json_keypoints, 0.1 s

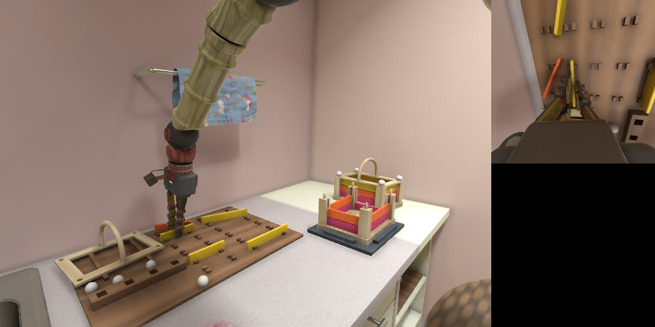R 786 50 37, 19 2 -98, -98 -9 -19, 5. Base. Camera 115 313 351, 78 -60 -18, -61 -79 -1
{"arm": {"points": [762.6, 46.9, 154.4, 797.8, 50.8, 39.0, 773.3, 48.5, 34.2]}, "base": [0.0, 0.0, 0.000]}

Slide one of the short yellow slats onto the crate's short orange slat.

{"arm": {"points": [760.3, 43.9, 174.2, 792.8, 47.8, 58.4, 773.3, 45.8, 54.5]}}
